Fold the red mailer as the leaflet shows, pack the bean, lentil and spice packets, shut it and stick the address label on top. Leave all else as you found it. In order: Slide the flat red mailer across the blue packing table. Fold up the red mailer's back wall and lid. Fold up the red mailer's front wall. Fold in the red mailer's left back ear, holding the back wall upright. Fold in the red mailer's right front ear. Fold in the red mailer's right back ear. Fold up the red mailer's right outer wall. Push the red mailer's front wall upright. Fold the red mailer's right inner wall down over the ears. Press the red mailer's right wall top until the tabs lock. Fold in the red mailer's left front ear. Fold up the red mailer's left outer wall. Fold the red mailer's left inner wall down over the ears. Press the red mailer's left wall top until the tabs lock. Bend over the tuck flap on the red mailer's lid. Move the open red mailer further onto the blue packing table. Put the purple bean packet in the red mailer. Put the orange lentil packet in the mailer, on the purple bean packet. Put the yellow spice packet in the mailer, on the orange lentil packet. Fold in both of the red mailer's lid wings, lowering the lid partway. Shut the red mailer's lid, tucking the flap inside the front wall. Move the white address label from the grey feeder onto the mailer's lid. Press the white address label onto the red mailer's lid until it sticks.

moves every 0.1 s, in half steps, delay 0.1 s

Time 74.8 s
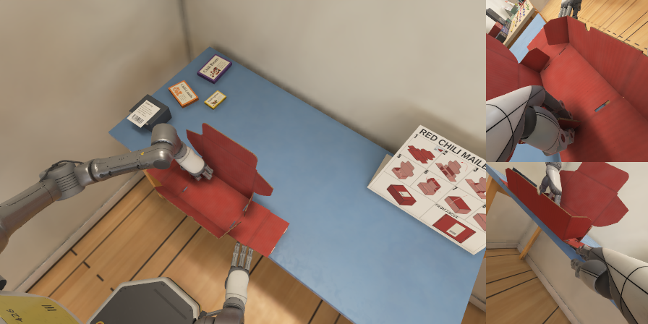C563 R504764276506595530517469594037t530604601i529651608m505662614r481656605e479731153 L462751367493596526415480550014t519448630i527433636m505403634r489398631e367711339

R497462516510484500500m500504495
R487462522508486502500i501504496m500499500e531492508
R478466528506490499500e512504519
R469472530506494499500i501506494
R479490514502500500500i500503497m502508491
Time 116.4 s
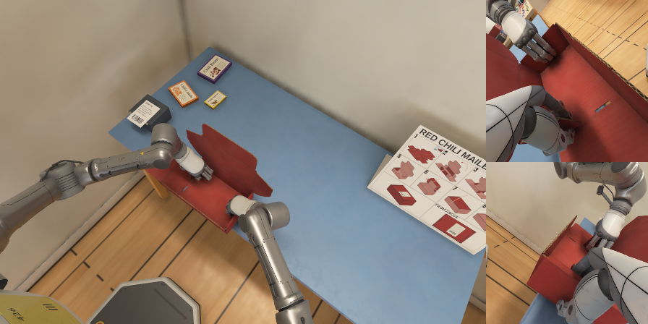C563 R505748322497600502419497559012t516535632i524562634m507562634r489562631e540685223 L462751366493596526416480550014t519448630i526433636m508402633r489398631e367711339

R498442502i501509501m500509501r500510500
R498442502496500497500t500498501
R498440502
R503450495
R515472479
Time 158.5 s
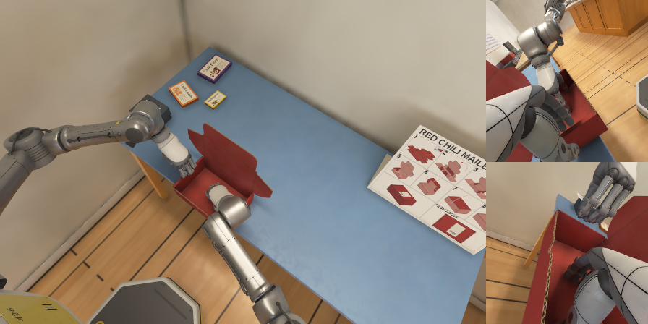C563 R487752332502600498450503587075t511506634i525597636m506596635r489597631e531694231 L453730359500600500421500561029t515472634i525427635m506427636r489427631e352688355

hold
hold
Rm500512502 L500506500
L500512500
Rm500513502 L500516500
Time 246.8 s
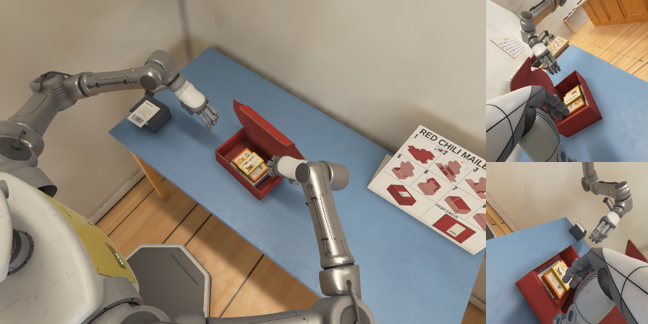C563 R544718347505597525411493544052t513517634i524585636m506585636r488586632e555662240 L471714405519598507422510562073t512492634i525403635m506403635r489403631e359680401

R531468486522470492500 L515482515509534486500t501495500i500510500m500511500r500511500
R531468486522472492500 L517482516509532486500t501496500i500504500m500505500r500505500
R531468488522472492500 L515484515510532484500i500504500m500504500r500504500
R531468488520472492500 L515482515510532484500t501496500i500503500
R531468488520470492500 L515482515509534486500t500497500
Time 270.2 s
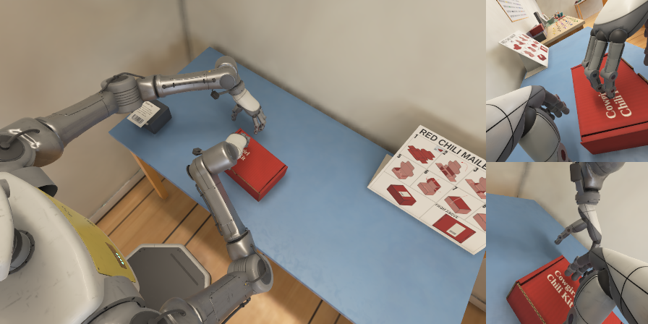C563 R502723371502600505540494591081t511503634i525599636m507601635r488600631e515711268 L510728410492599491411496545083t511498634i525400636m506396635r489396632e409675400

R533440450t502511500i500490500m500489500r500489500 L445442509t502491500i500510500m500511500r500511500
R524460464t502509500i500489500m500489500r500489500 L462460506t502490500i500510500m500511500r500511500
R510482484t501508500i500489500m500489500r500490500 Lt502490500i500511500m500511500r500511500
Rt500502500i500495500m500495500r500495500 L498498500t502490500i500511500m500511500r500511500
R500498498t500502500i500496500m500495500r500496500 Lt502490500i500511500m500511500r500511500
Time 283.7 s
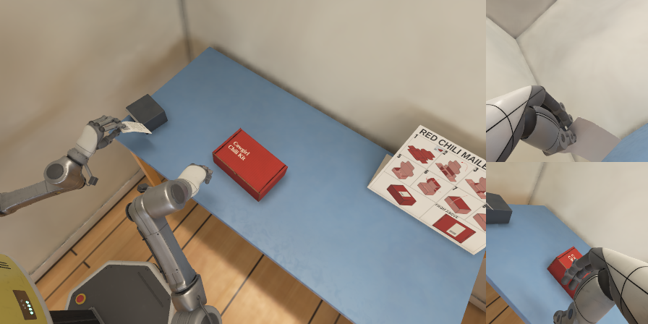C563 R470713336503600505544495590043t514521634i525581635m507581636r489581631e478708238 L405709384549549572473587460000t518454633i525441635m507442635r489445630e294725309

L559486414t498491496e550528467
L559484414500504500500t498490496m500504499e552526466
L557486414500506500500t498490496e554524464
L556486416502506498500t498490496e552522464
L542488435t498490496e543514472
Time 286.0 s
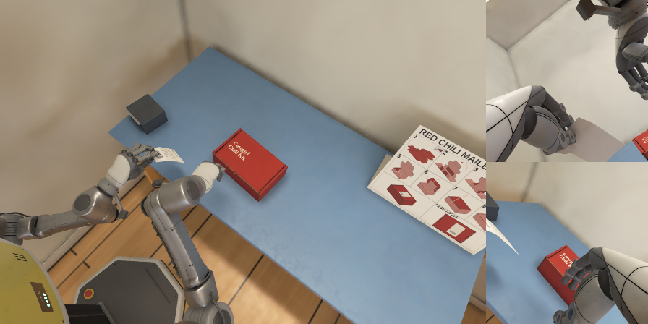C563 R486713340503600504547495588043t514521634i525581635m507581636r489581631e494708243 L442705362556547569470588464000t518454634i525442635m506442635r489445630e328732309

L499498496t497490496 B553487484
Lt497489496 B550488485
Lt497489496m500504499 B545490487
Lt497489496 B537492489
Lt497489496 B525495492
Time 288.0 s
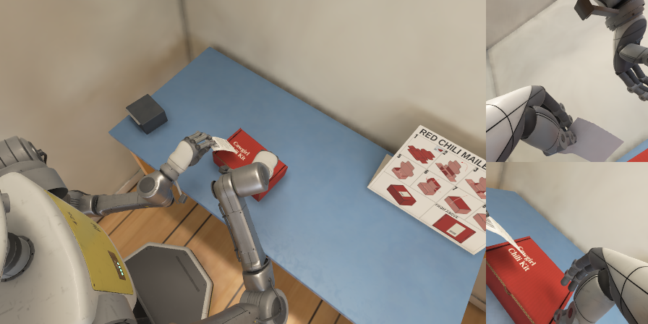C563 R525714350502600504541496591035t514525634i525576635m507575636r489576631e524704248 L484705371557546568468589467000t518455634i525442635m507443636r489445630e367734326

R550502525500462502500t501509498i499494499m500497499 L556506487505490505500t495489496e574504538
R548502524502462502500t500501500i500499500m500499500 L556504487505490505500t495489496e577502534
R548500524502464502500m500501500 L556502485507490506500t495489496e579496543
R550500525500464502500m500501500 L556504487507490506500t495489496e580490547
R536502522500462500500 L556506487505490505500t495489496e579486541
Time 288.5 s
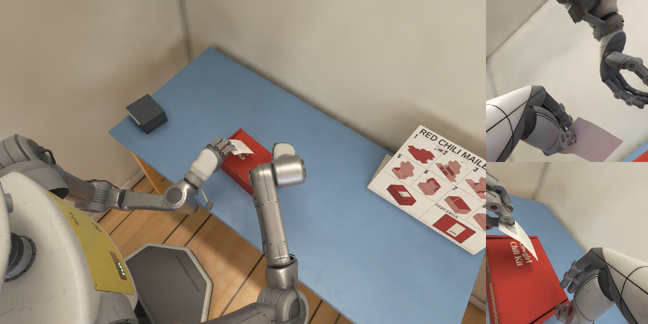C563 R539715357499600501508499600029t515528634i525573635m507574636r489574631e533693250 L500707368547544577467589469000t518455634i525442635m507443636r489445630e387734338

R515504515500462500500 L556504487505490505500t495489496e578488518
R500504512500464502500 L554504487507490506500t495489496
R496502511500464502500 L554504487507492506500t495489496
R498504512500464502500 L539522492506494501500t495489496
R498504512498464502500 L515548495505498497500t495489496
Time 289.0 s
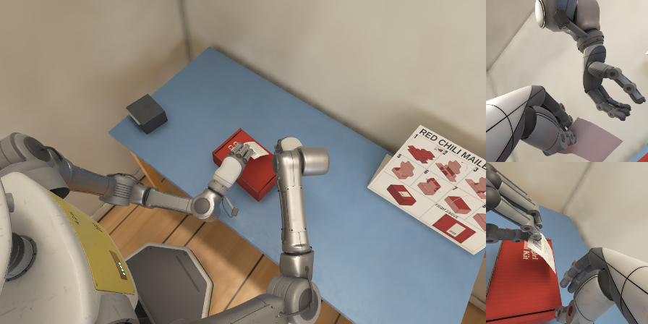C563 R542717362498600500472500596030t515527634i525574635m507574635r489574631e537685256 L515709365538540583466590472000t518455634i525442635m507443636r489445630e405731338

R497504514498462502500 L495558495503500496500t495489496
R495504513498462502500 L487550493t495489496
R496504511498464502500 L486538489t495489496
R496504511498464502500 L486530487498500502500t495489496
R477512522500476500500 L488526489495500505500t495489496
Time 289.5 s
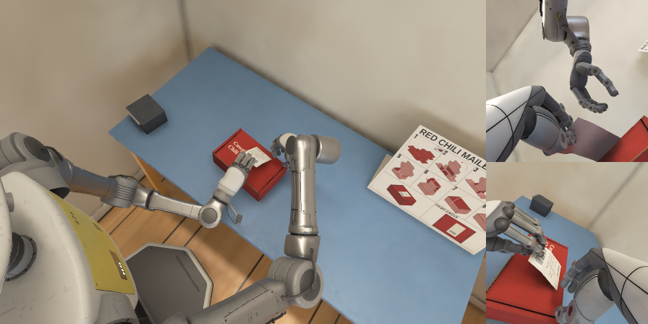C563 R542719365496600497441501581030t515527634i525574635m507574635r489574631e536677267 L514722363538538584468591473000t518455634i525442635m507443636r489445630e402732337

R447524538500490500500 L490526490492500507500t495489496
R427530544 L489526492492500507500t495489496
R425532548 L491524492494500507500t495489496
R446530532 L493516494495500505500t495489496
R475526511 L496506497t495489496
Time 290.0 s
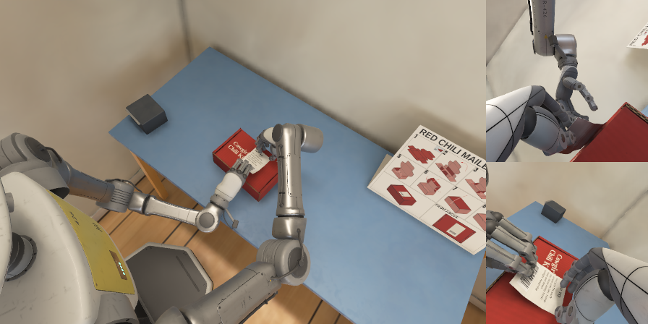C563 R527727376496600496434501575030t515527634i525574635m507574635r489574631e528680276 L512730361536545582463587468000t518455634i525442635m507443636r489445630e399733334

R494524499 Lt495489496
R499524496 Lt495489496
R499526496 Lt495489496
R496526497 Lt495489496
R499522496 Lt495489496
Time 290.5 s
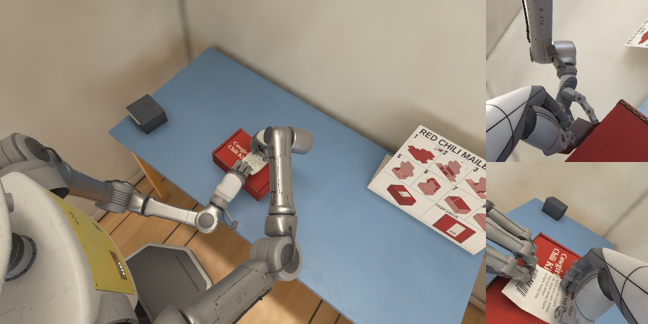C563 R525733376496600496435500576030t515527634i525573635m507573634r489574631e526683277 L511730361535546582462587468000t518455634i525442635m507443636r489445630e399733334

Rt500501500 Lt495489495
Lt495489495
Rt500502500m500502502 Lt495489496
Lt495490497
Ri500501500 L502496500t498496499i500503499m500502499
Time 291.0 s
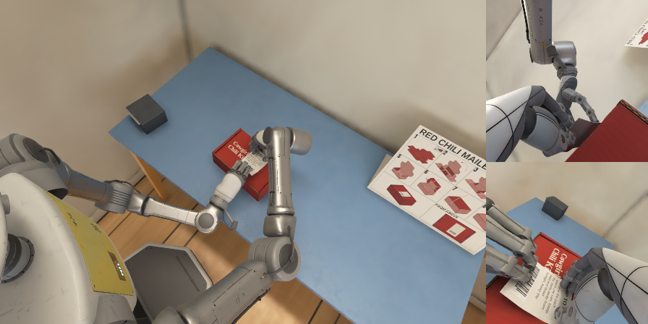C563 R525733376497600497435500576030t515527634i525573635m506573634r489574631e526683277 L511730361535546582463587468000t518455634i525442635m507443636r489445630e399733334

L502494500t500500499i500499500m500499500
Rm500503503 L504492501t500501500r500499500
Rt500503500 L504492503500498500500i500499500m500499500
L504490501t500501500i500498500m500498500r500498500
L506492501t500502500i500497500m500497500r500497500
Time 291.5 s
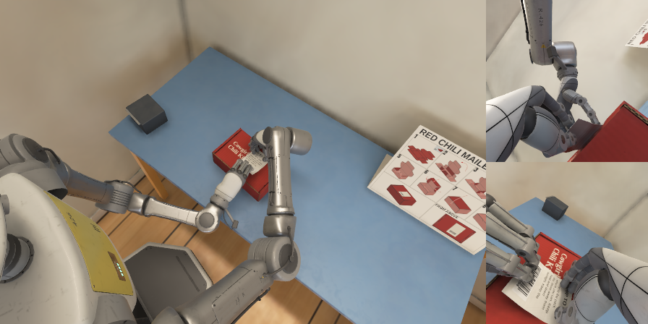C563 R525733376497600497435500576031t515526634i525574635m506573634r489574631e526683277 L512729361535546582463587467000t517457634i525441635m507442636r489444630e401733333

Rm500504503 L504494501t499506499i500494500m500493500r500493500
Rm500504504 Lt498510499i500492500m500491500r500489501
Rt501504500 Lt498511500
Rm500505504 Lt499509500r500494501
Lt499506500
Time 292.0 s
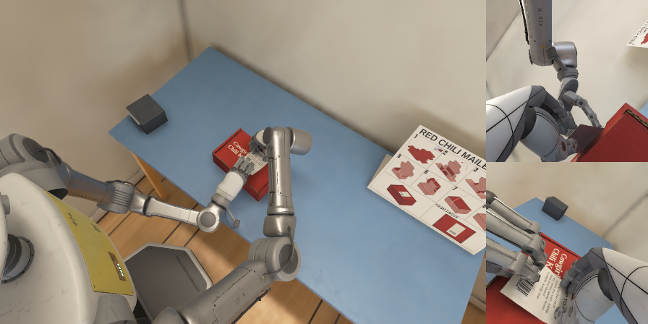C563 R525733376497600497435500576030t515527634i525574635m506572635r489574631e526683277 L513728361535546582463587467020t516468634i525432635m507432636r489433631e401733333

hold
Rm500506504 L496498499t500502500
L491498494t500500501
L488500491t500499501
Rt501504499 L486498487t500498500
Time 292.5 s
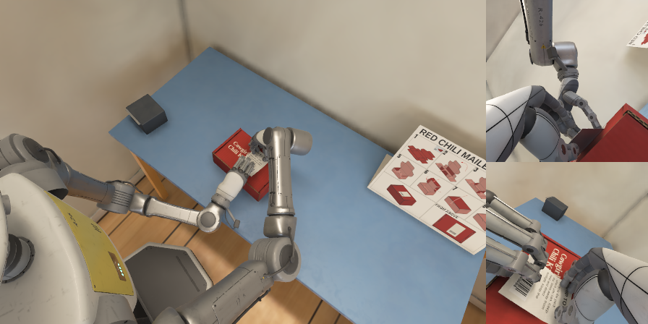C563 R525733376497600497434500576030t515527635i525574635m507573635r489574631e526683276 L512728361535546582463587467023t515471634i525432635m507431636r489432631e401733333

Rm500507504 L485498485
L484496480t500498499
L480494477
Rt500500501m499510505 L481494476t500498499
Rt500498501 L477494473
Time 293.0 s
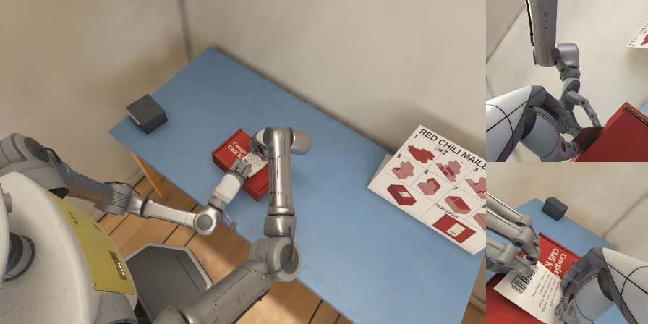C563 R525733376496600497434500575025t516532633i525574635m507571634r489574631e526683276 L509728358535545582463587468021t515469635i525432635m507431636r489431631e398734332

Rm499511505 L471492463t500498499
Rt499495501m499511505 L472494470
Rm499512504 L484496487500498500500
Rt499496500 Lt500500501
Rm500513505
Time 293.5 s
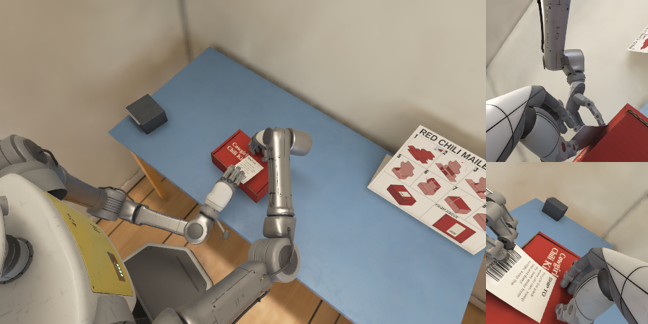C563 R525733376496600498434499575026t515531634i525574635m506571635r489574631e526683276 L504726352534545582463587467019t516467634i525432635m507431636r489431631e394734328

Rt499495500m500513505 L500502500
Rt499495501m500514505
Rt499495501
Rt499495501m500515505 L502502502t500501500
hold
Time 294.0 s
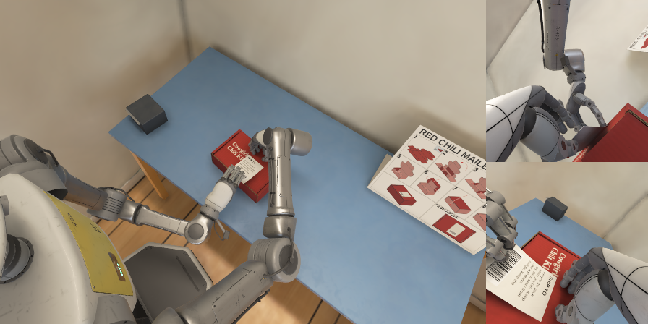C563 R525733376496600498434499576027t515529634i525574635m506572634r489574631e526683276 L504727352534545582463587467019t516467635i525432635m507431636r489431631e394734328

Rt499494501
Rm500516506
Rt499493501
Rm500517506
R501510496
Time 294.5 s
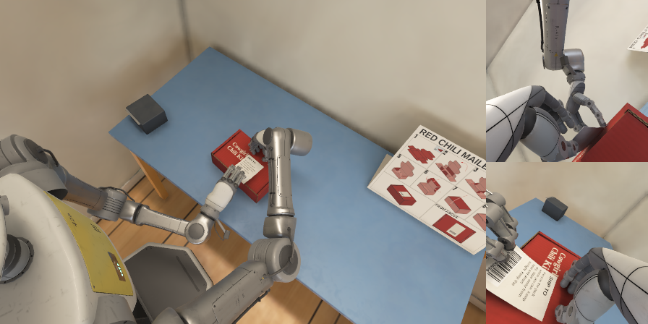C563 R525733376497600498435499576029t515528634i525574635m506572634r489574631e526683276 L504727352534545582463587467020t515468635i525432635m507431636r489431631e395734328

R499496496496502499500t499494501m500518506 Lt500500499
R497484495498504500500t500500501
R493476496498504502500t501504500
R493480496m500501500 L499498504
Rm500488496 L505498507t500499500
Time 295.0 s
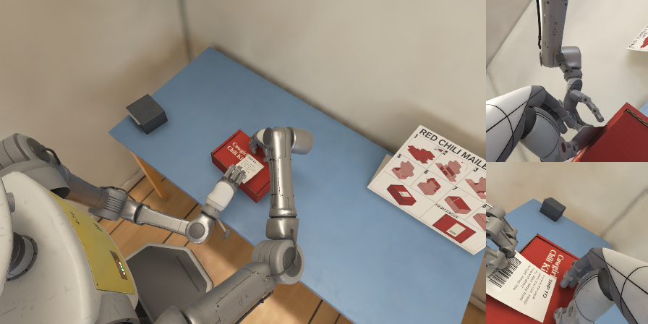C563 R525729375496600496436500577039t514526635i525574635m506589640r489574631e528683275 L505727353534546582463587467020t516468634i525432635m507431636r489431631e395735328

R498496498m500486495 L510498510
Rm500489496 L512500511
L512500511t500500501
L510500510
L508500510
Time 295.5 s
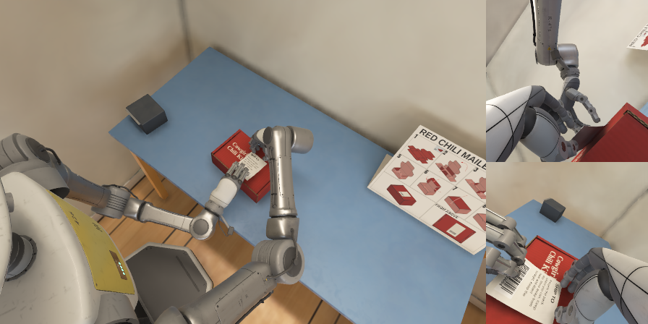C563 R525729375496600496436500577031t515527635i525574635m506574635r489574631e528683275 L508727356534546582463587467020t516468634i525432635m507431636r489431631e397734330

L508500510e513496515
L510500510
L510500510
L507498506
hold
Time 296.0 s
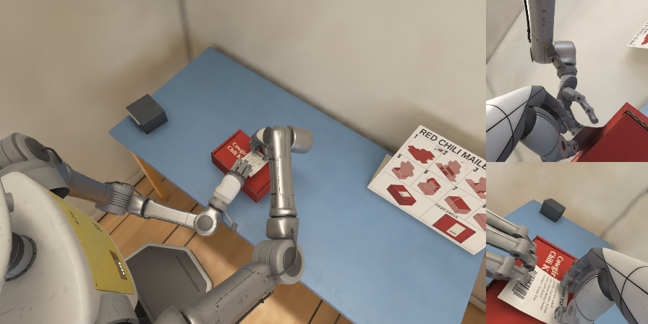C563 R525729375496600496436500577031t515527635i525574635m506574635r489574631e528683275 L511728359534546582463587467020t516467635i525432635m507431636r489431631e400733332

hold
hold
hold
hold
R498500500 L498498500t500500499
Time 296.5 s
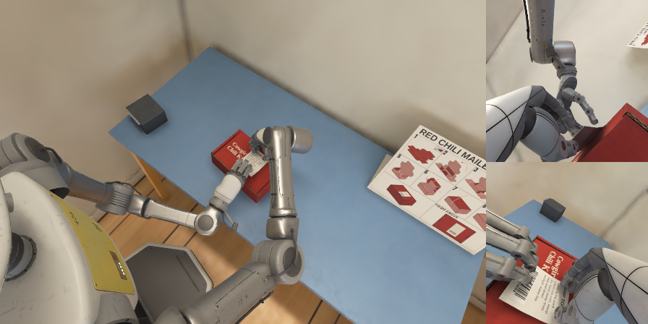C563 R525729375496600496436500577031t515527635i525574635m506574635r489574631e528683275 L511727359534546582463587467020t516467635i525432635m507431636r489431631e400733332

L496496499
hold
L498498498t500501500
hold
hold
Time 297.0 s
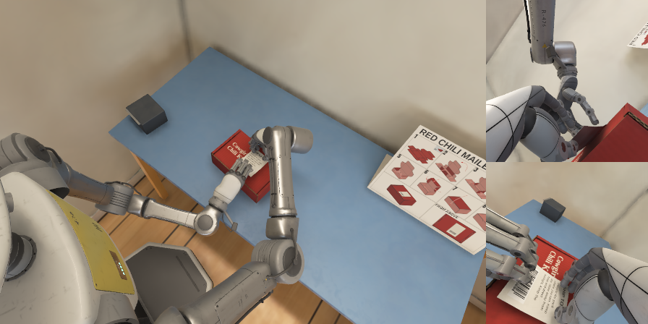C563 R525729375496600496436500577031t515527635i525574635m506574635r489574631e528683275 L511727359534546582463587467020t516468634i525432635m507431636r489431631e400733332

R495506495
R490516490
R492518490
R497514495 Lt500500501
R498512498
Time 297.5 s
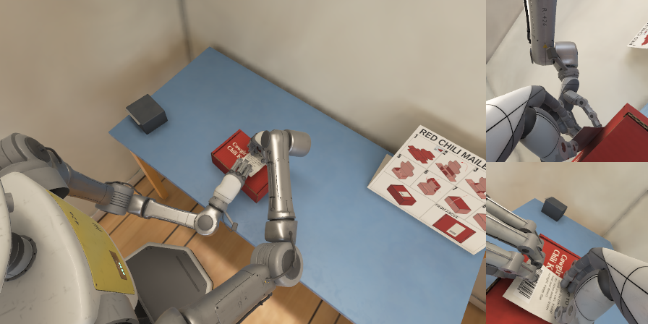C563 R524732374496600496436500577031t515527635i525574635m506574635r489574631e527685273 L511727359534545582463587467020t515468634i525432635m507431636r489431631e400733332

R498514498
R498518498
R498522498t500501500
Rt500502499
R501522496t500504499i500499500m500501501 Lt500499500
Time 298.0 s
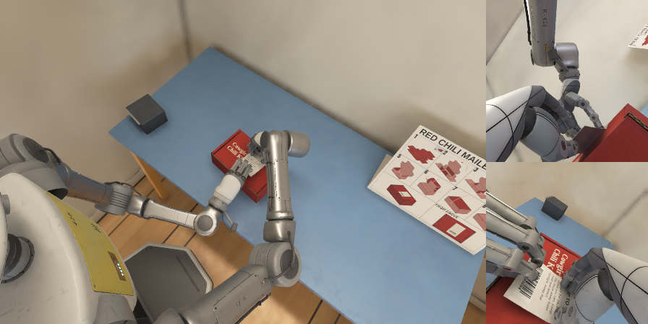C563 R524733374497600497436501577032t514526634i525574635m506573634r489574631e527685274 L510727358534545582463587467020t515468635i525432635m507431636r489431631e400733332

Rt501508499i499497500m500500501
R501522496t501514498i499494499m500499501
Rt502519496i499491498m500497500 L496500497
Rt501517496 L493500494
Rt500508498i500498500 L491500492
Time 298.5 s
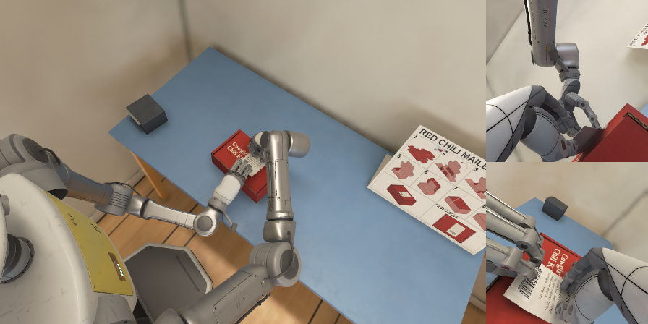C563 R523733375496600497436500577012t517540631i524566633m506571632r489574631e526685274 L510727358534545582463587467019t516467635i525432635m507431636r489431631e399733332

Rt498496501i500503501m500500502 L491498492
Rt497486504i501510503m500504504 L492498490
Rt497486503i501512503m500505504 L491500492
Rt497484503i501513503m500505504r500501500 L495500495
Rt497485502i501512502m500505504
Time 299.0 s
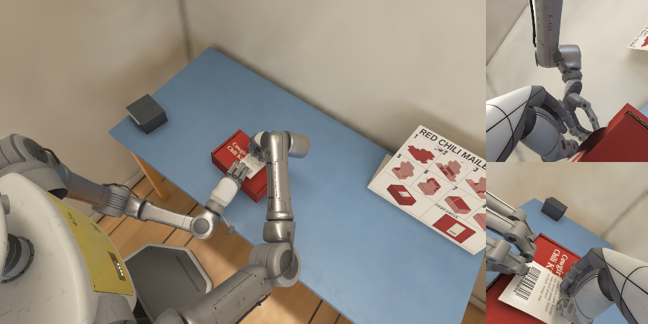C563 R524733374496600498436499577021t516534633i524570635m506572634r489574631e527685274 L508727356534545582463587467019t516467635i525432635m507431636r489431631e398734331

Rt498486502m500505504 L500500500
Rt498487502i501509501
Ri501507501m500506504
Rt498490502i501505501
Ri501503501m500507504
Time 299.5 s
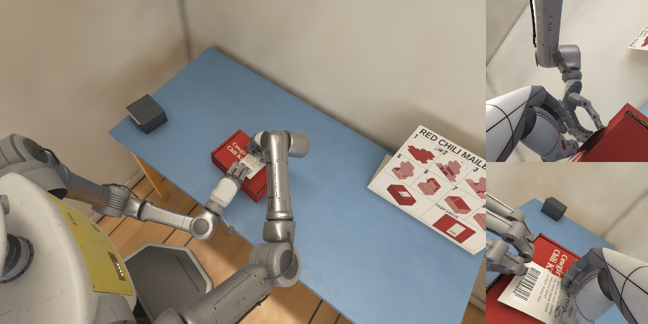C563 R523733375496600498436499577031t515528634i525578636m506571634r489575631e527685274 L508727356534545582463587467019t516467635i525432635m507431636r489431631e398734331

Rt498490501i501501500m500508504 L502500502
Rm501509504
Ri500499500
Ri500498500m501510504
Ri499497500
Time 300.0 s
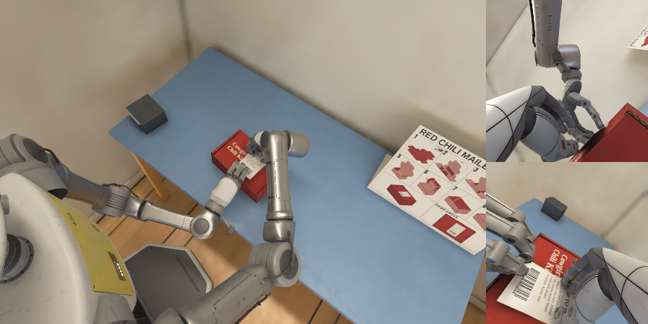C563 R524733375496600498436500577033t514525634i526579636m507571635r489575631e527685274 L508727356534545582463587467019t516467635i525432635m507431636r489431631e398734331

R501522494t499493501i499496500m500511504 L491496492t500503500i500497501m500498500r500497500
R501520494t499494501i499495500 L471486472t499506500i500494501m500494500r500494500
R499518494i499495499m500512504 L448478475496504499500t499509499i500491500m500491500r500491500
R499514494t499495501i499494499 L429476510490510500500t498510500i500490500m500489500r500489500
R495514493t499496501i499495499m500512504 L416476542484514499500t498511500i500489500m500489500r500489500
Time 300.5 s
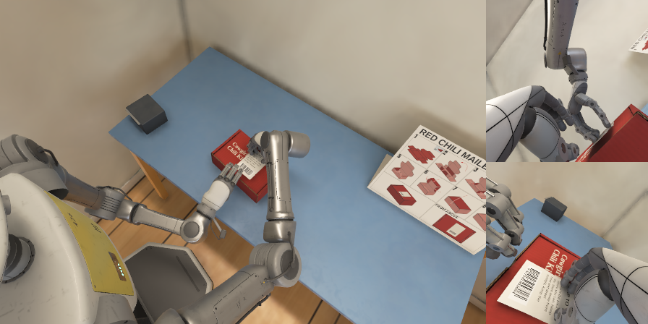C563 R524733374496600497436500577034t514523635i525574635m506573635r489575631e527685274 L498723353537549579462586465036t514475634i525423636m507423636r489422631e387735330

R486514487t500498501i500499500 L409474555482516498500t498511500i500489500m500489500r500489500e389488552
R479514481t500499500i500501500m501511504 L409474555482516498500t498511500i500489500m500490500r500490500e388478558
R478514477t500501500 L410474551482516496500e388468556
R479514475t501503500 L412474551482516496500e388458556
R479514475t501505499 L412476551482516498500e387446560
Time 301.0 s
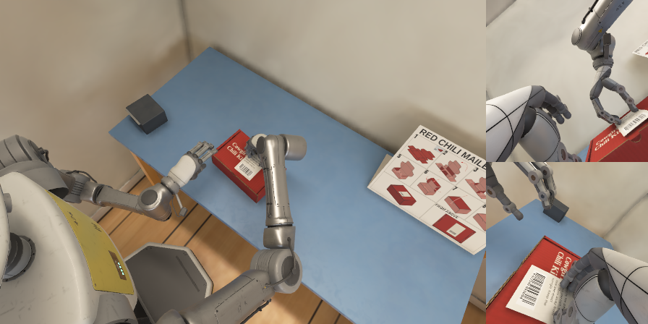C563 R520733371497600498437499577036t514523635i525573635m506577636r489575631e528689269 L474717366550561562457579457064t512489635i525409636m507409636r489409631e355728345

R482514480m502506503 L430480541486512499500e408446550
Rt501504499 L465488519e454470523
Rm502504502 Le493496505
Rt500502499m502503502 L502500498
Rm501502502 L500500498500500500500
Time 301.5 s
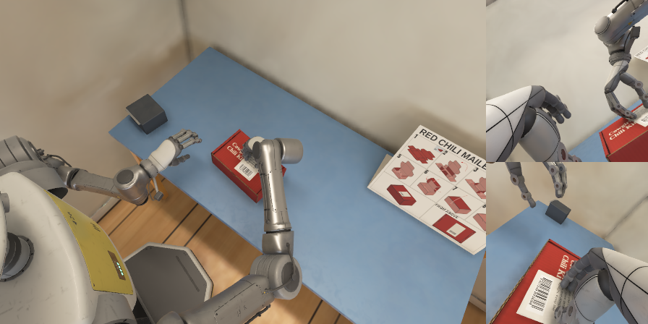C563 R518732369496600498437499577032t515527634i525573635m507578636r489575631e528690267 L465715372554564555455577454064t512490635i525409636m507409636r489409631e343721351

R497514493m501501502
R497514493496500499500m501500502
Rt500499501m501500502
Rm501500502
Rm500499502
Rm500499501
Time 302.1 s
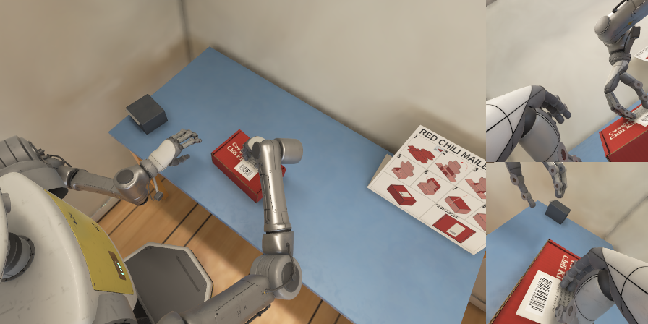C563 R518732369496600498437499577030t515528634i525573635m507576636r489575631e528690267 L465715372554564554455577454064t512490635i525409636m507409636r489409631e343720351

Rm500499501 L501498494
Rt500499500m500498501
hold
Rt500498500m500497500
hold
R500514490m500497500
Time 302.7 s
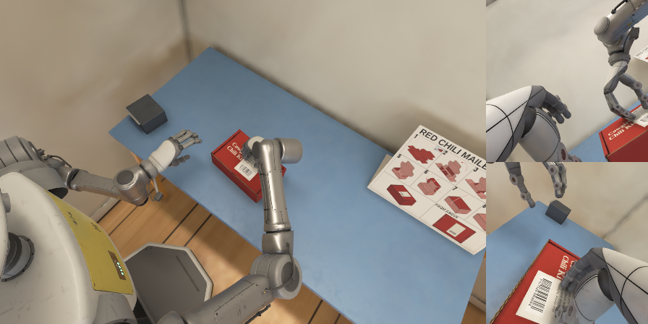C563 R518733369496600498436499577031t515528634i525573635m507576636r489575631e528690267 L465715371554564554455577454064t512490635i525409636m507409636r489409631e343721351

R493514482m500497500
R483514474m500497500
R477512471
R476510470
R475510472498498502500m501502502 L500498498
